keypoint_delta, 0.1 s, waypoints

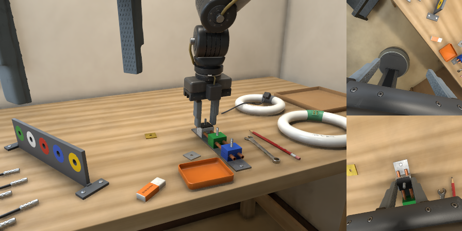R 77 266 659, -3 99 10, 94 0 33, 34. L -81 45 238, 0 100 0, 59 0 81, 110. Camera 310, -1 35 94, 100 3 0

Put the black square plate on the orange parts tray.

R500500501508501500491501495 L500500500
